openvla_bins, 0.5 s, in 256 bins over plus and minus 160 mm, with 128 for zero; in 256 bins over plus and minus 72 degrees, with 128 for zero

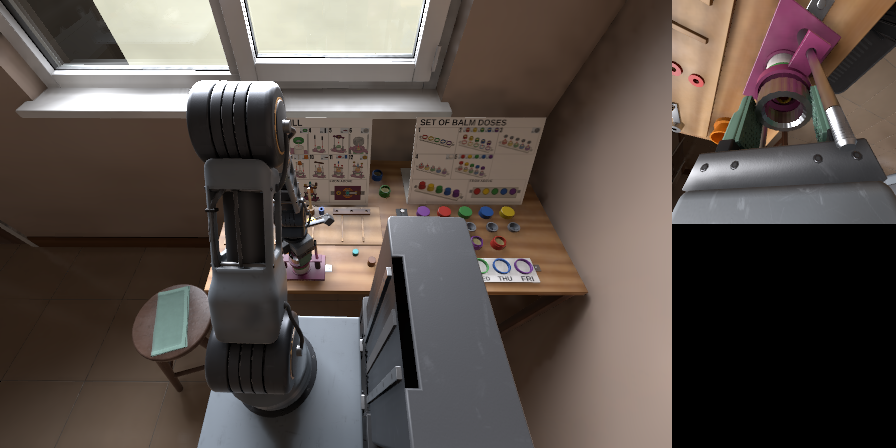R -108 81 821, 0 58 81, 64 63 -45, 55. Base. Head -89 54. Camera 1547, 0 -58 -81

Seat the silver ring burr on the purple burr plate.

128 132 134 128 128 128 123 128 128 128 128 128
